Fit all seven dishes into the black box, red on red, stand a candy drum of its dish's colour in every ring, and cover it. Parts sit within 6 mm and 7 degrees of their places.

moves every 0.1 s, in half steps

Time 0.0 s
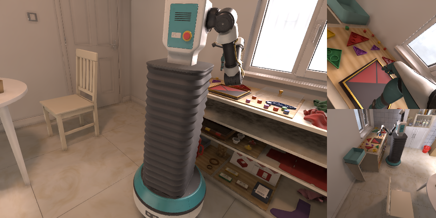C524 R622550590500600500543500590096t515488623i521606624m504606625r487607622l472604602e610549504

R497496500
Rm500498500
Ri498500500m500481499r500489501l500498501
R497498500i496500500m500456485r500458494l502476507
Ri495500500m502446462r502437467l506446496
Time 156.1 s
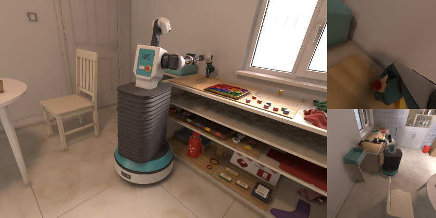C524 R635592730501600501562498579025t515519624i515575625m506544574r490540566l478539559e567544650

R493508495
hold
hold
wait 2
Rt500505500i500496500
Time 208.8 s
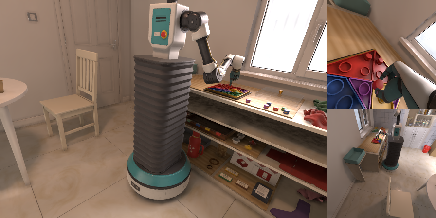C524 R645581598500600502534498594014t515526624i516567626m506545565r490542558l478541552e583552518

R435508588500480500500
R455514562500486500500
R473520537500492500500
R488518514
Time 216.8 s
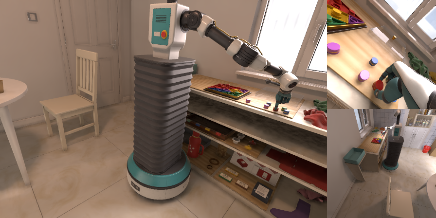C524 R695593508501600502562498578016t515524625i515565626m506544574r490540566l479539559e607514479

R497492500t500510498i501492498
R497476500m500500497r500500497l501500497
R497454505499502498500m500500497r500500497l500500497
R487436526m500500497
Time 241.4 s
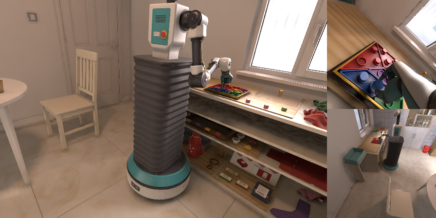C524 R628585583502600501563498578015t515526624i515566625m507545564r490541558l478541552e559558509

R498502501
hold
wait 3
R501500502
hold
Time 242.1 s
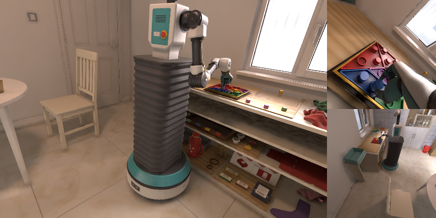C524 R628586583501600501563498578015t515526624i515566625m507545564r490541558l478541552e558558509

hold
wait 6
R498502501
R498504501
R497510500
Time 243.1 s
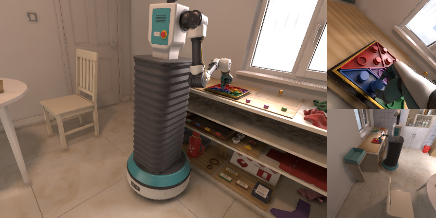C524 R628586583501600501563498578015t515526624i515566625m507545564r490541558l478541552e558558509

R498512501
R498512501
R498510501
R498506501
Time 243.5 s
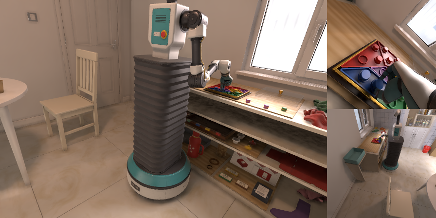C524 R628589583501600501563498578015t515526624i515566625m507545564r490541558l478541552e558558509

R498504501
hold
hold
hold
R498496501t501506499i500494499r500501500
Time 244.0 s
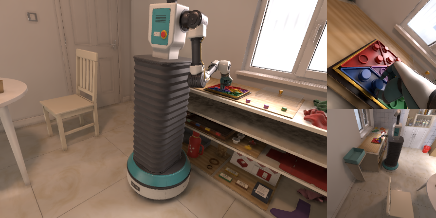C524 R628590583501600501563498578015t515526624i515566625m507545564r490541558l478541552e557558509

R498494501t500502500i500498500
Rt500499500i500501500r500499500
R498492501t500497500i501503500r500499500
R500482503t500495500i500505500
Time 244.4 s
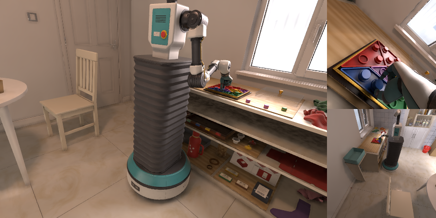C524 R628589583501600501563498578018t515523624i515569625m507545564r490541558l478541552e557558509

R502470499t500495500i500506500m500499504r500500503l500498502
R523468481500502500500m500499507r500500504l501498503
R546472458500506500500m500499507l500499505
R574482433500510500500m500500505r500500502
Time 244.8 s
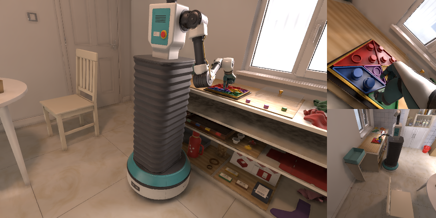C524 R634584578502600501565498576024t515519624i515574625m507543571r490541562l478539557e565556503

R590490420500514500500m500500503r500500502l500500503
R599496413500516500500r500500502
R599496413500516500500m500500501r500500502l501500502
R599496413500514500500r500500502
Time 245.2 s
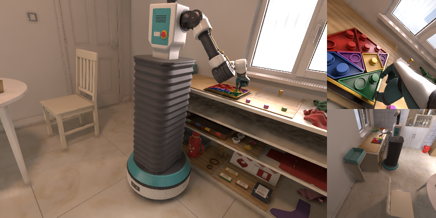C524 R653583561501600501572498570025t515519624i515574625m507543574r490541564l479539559e584538481

R599496413500514500500r500500502
R601496411502514499500
R601496411500516497500
R599496410499516498500
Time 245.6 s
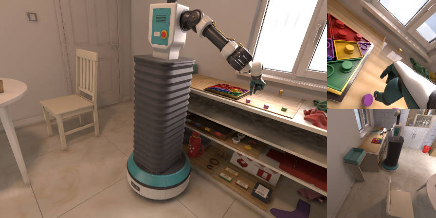C524 R670583546501600502577498563025t515519624i515574625m507544574r490541566l479539560e597518471

R598498411499516498500
R599496410499514498500
R601496411499514498500
R601496411499514498500
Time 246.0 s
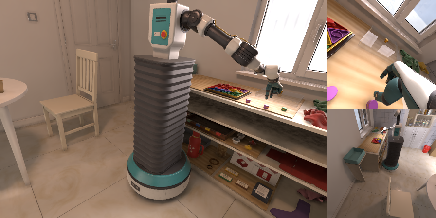C524 R690583528502600501583498555025t515519624i515574625m507544574r490541566l479539560e603513473

R598498414500516500500
R582502424500514500500
R563508441500510500500
R540514463499506498500
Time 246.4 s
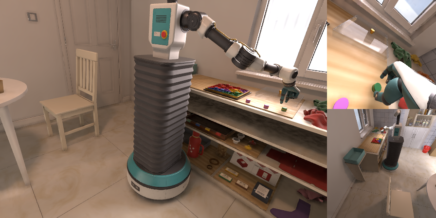C524 R709584511501600502588498547025t515519624i515574625m507544574r490541566l479539560e608518484

R522516480
R507512492497502500500
R499506498
hold
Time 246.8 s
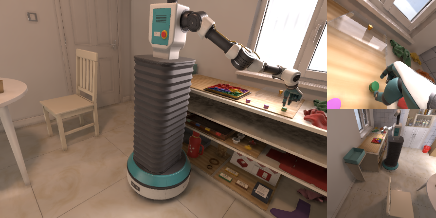C524 R711587510501600501589498546025t515519624i515574625m507544574r490541566l479539560e611520491

hold
hold
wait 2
R494494502
hold
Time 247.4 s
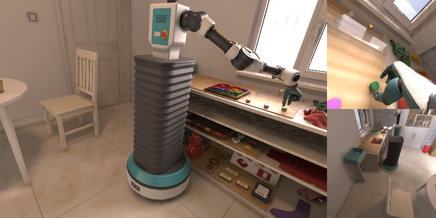C524 R711587510502600501589498546025t515519624i515574625m507544574r490541566l479539560e611520491

hold
hold
R494504502
R493514501
R493522501
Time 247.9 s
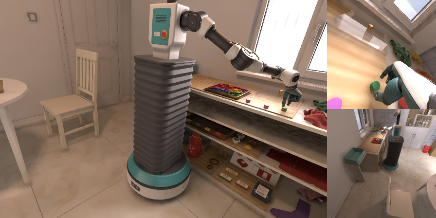C524 R710588510502600501589498546025t515519624i515574625m507544574r490541566l479539560e611521492

R496522501
R495516504
R494506502
R494500502
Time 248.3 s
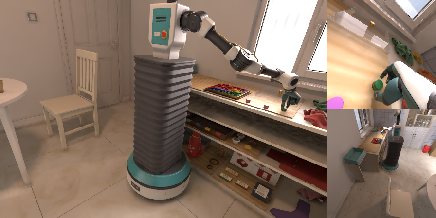C524 R710593510502600501589498546025t515519624i515574625m507544574r490541566l479539560e611522495

hold
hold
hold
Rt500505500i500495500
hold
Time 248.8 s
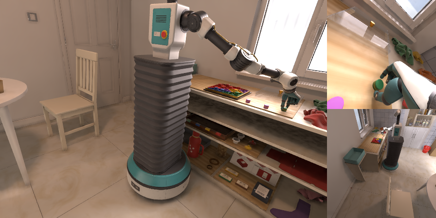C524 R710593510502600501589498546023t515520624i515573625m507544574r490541566l479539560e611522495

Rt500505500i500495500
Rt500504500i500495500
Rt500504500i500495500
Rt500504500i500494500
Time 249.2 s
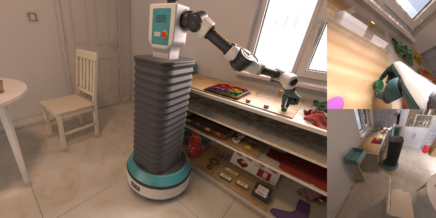C524 R710593510502600501589498546015t515525625i515567626m507544574r490541566l479539560e611522495

Rt500503499i500496499l500500499
Rt500507498i501493498m500500497r500500497l500500497
R496484501
R496466501t500509498i501492498m500500497r500500497l501500497
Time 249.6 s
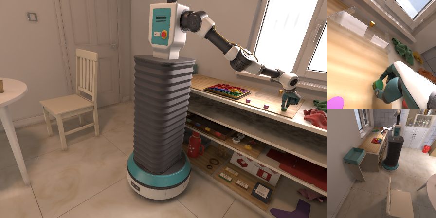C524 R710593510502600501589498546014t515525624i515566626m507544572r490541564l479539558e611522495

R487446506m500500497r500500497l501501498
R469436519m500500497l501501498
R447438540500498500500m500500497r500500497l500500498
R425458560500496500500t501508499m500500497l500500498
